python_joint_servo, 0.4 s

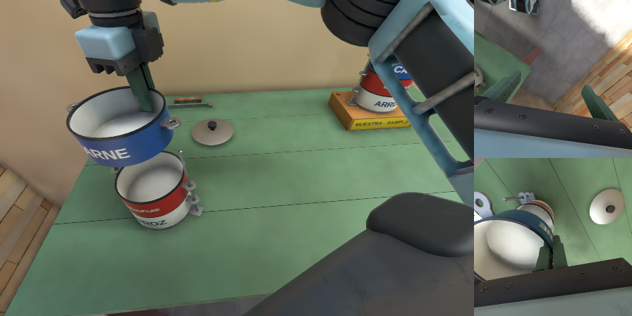R joints 148 14 -99 73 -66 95 12, 563 -58 239, 0 0 -100, 72 -69 0, 3. L joints 38 111 28 123 -53 103 -138, 327 377 288, 0 0 -100, 0 100 0, 110. Torso joints 318. Base. Head -29 47. Camera 211 -39 438, 59 -33 -74, -49 -87 0
right.servo_j([2.584, 0.242, -1.720, 1.272, -1.152, 1.664, 0.208])
right.gripper.move(0.003)
left.servo_j([0.670, 1.945, 0.483, 2.152, -0.923, 1.803, -2.405])
left.gripper.move(0.110)
torso.move(0.318)
base.move(0.000, 0.000, 0.000)
head.move(-0.510, 0.827)

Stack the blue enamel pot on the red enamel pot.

right.servo_j([2.563, 0.260, -1.757, 1.328, -1.161, 1.595, 0.235])
right.gripper.move(0.000)
head.move(-0.508, 0.827)
